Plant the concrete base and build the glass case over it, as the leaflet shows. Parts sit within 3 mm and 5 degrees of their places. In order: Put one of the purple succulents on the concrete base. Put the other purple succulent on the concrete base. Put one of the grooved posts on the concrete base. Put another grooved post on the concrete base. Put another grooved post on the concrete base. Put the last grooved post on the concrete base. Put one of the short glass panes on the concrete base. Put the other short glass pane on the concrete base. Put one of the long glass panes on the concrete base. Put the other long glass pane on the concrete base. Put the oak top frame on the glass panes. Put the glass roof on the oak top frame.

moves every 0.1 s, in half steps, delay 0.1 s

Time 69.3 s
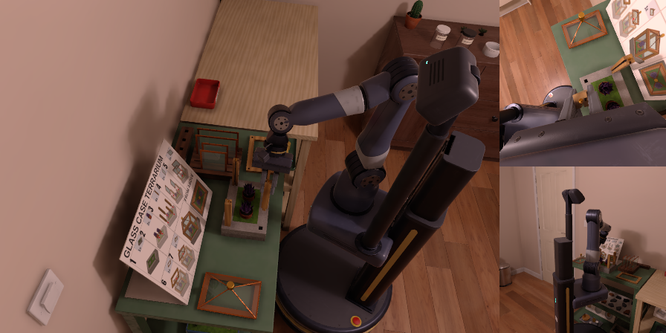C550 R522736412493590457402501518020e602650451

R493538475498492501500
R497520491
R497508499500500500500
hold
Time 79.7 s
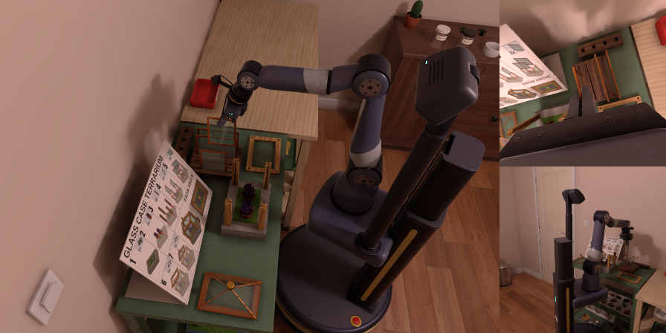C550 R486721476460592503512502599003e592651456

R574450433502500499500
R577468430
R574484429
R568496435499500498500
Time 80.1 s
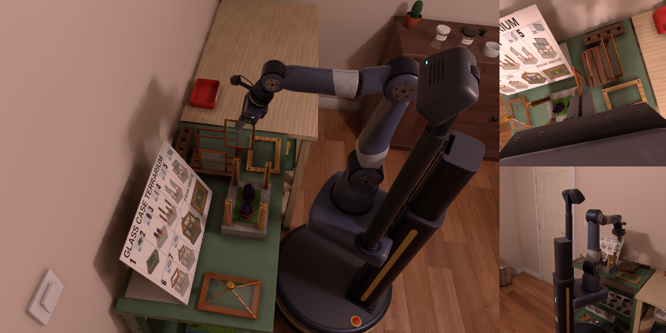C550 R502713461460591504512501599003e610650452

R553502451
R534504469
R514504486
R505502496
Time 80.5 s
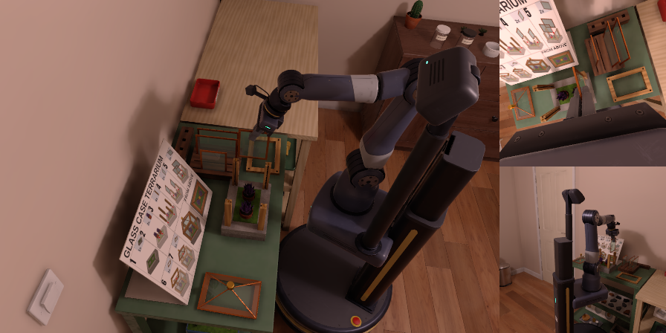C550 R510713454461592504513501599003e618650452

hold
hold
R501502502
R501506502
R500508500
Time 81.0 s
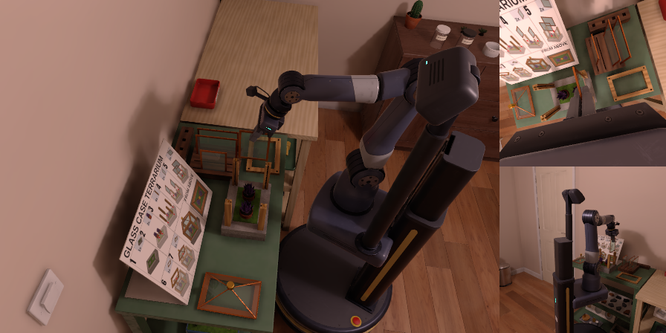C550 R510714454461592504513501599003e618650452

R498508501
R500510500498500501500
R500510500
R501508502
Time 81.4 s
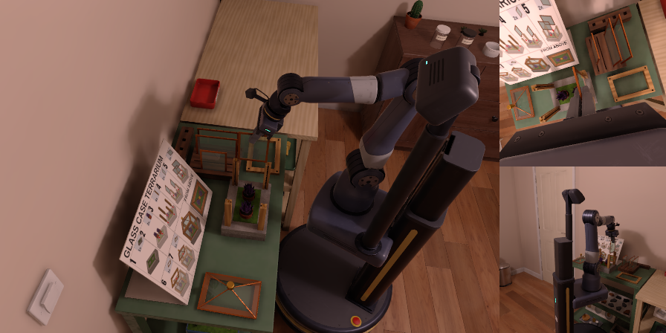C550 R510716453461592503513502599003e618650452

R501508502
R501510502
R501510502
R503510501
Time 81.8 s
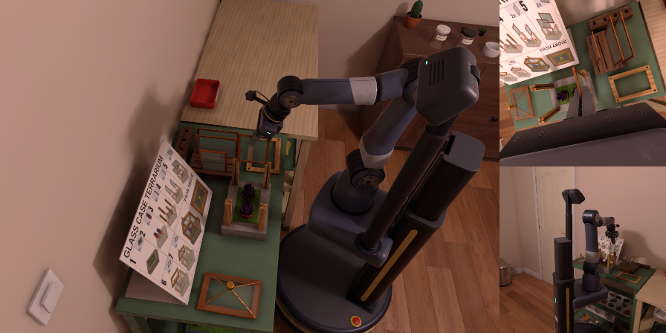C550 R510718453460592503513502599003e617650452

R502510499
R500506500
hold
hold
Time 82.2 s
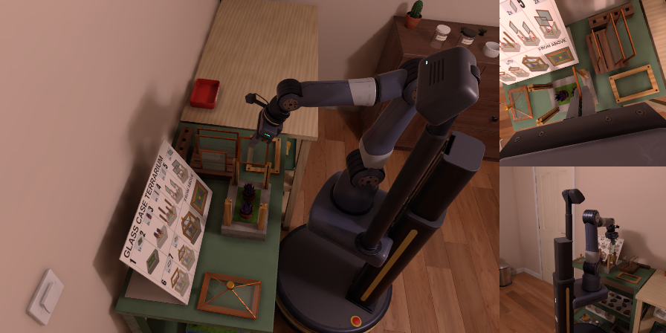C550 R510720453461592503513502599003e617650452

hold
R503520501
R502542499
R502554499
R502554499
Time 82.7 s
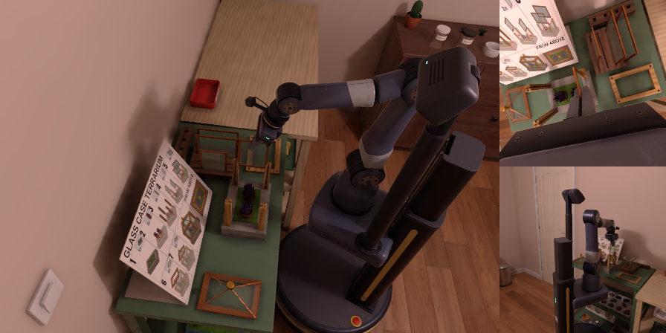C550 R510726453460592503513502599003e615650452

R502556499
R502556499
R502558499
R502556499
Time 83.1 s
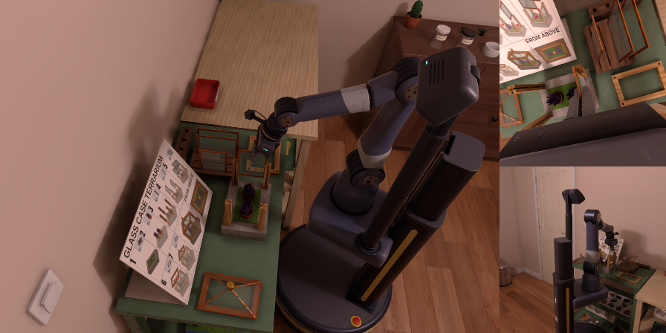C550 R510739453460592504513501599003e610650452

R502548499
R502540499
R501528497
R501518497
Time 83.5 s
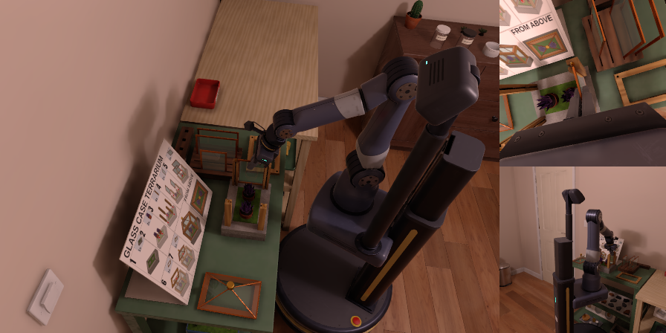C550 R510749453460592504513501599003e605650452

hold
hold
hold
R500500500500500500500
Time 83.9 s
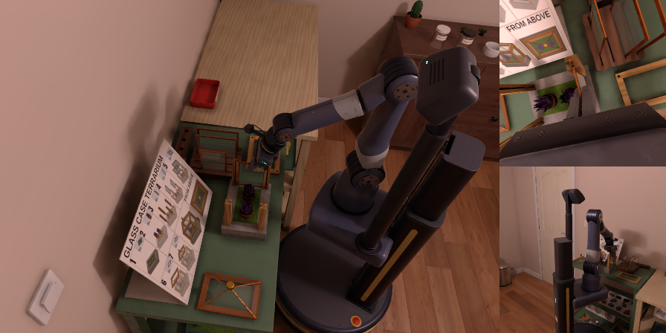C550 R510750453460592505513501599003e605650452

hold
hold
hold
R501500502500500500500
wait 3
R500500500500500500515
hold
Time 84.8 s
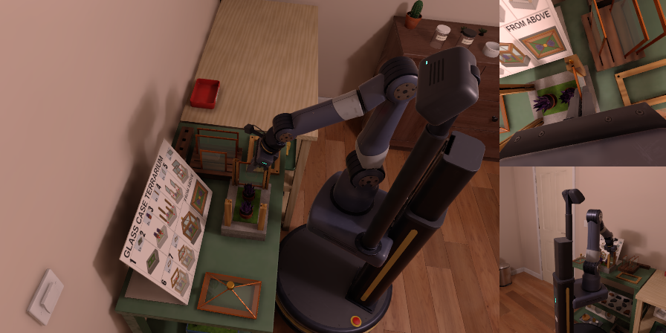C550 R510750453460592505513500599003e605650452

hold
hold
hold
hold
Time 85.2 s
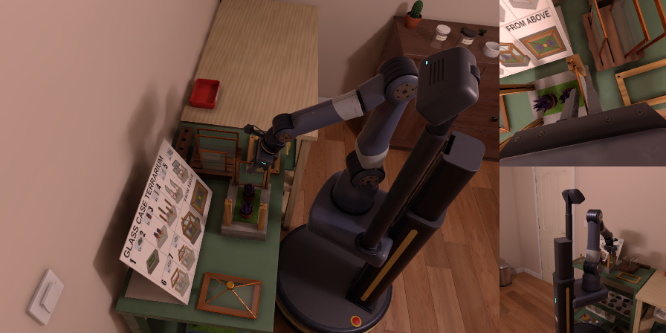C550 R510750453460592505513500599018e605650452

R504480501496500499500
R506460500
R506444500
R499440504500498500504
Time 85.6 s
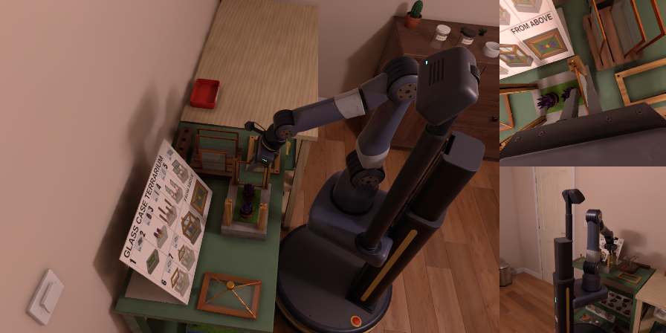C550 R511745453461592503513502599018e610650452

R478442521
R452454538
R431486550
R422516555498500501500
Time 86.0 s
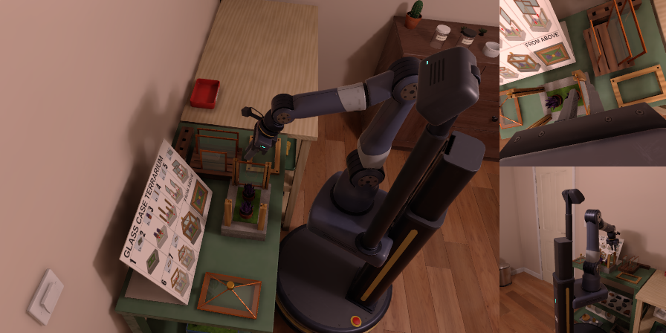C550 R504734458460592503512502599022e604650452

R422536555
R427542551
R433546545
R442546540499500503500
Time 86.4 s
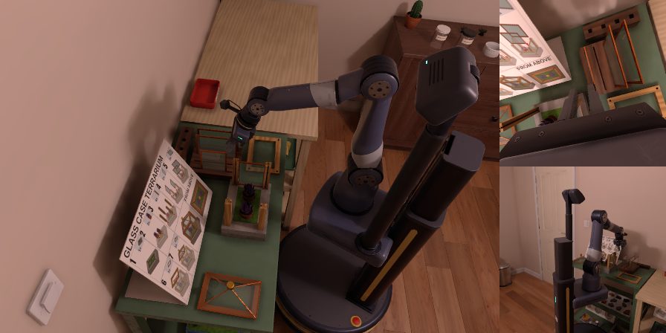C550 R487742469461592502512503599022e585653456

R461534529
R477522519
R490510508
hold
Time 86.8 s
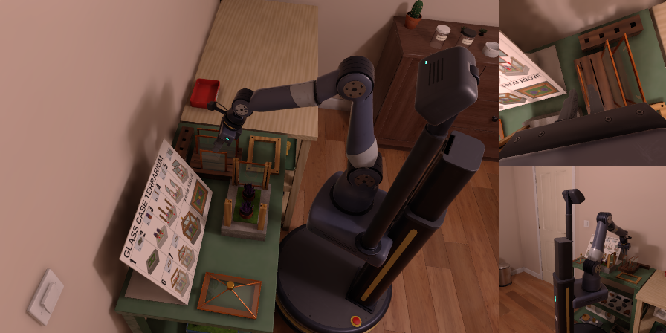C550 R479749475460592501512504599022e577655459

hold
hold
R497516499
R494534500
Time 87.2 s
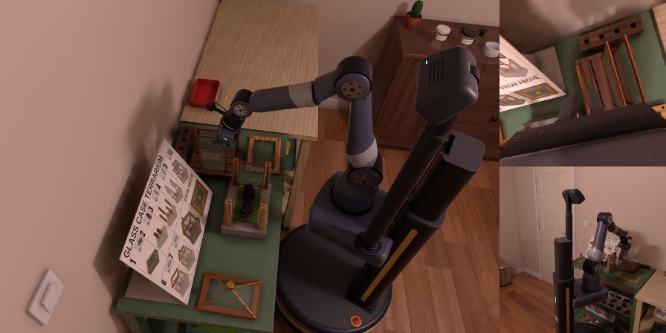C550 R478750475459591501512504599022e576656459

R491546499
R490546501
R492538501
R496526501
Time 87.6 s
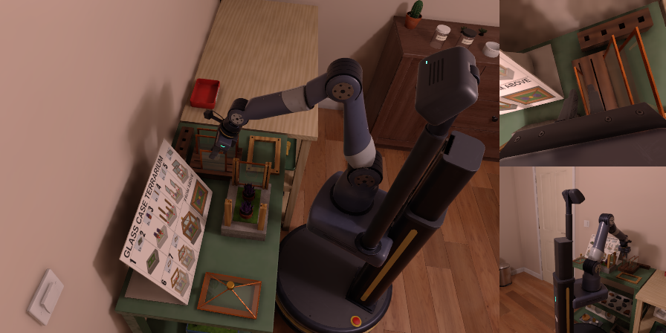C550 R476760475460591501512504599022e570658460

hold
hold
hold
R500500500500498500478
hold
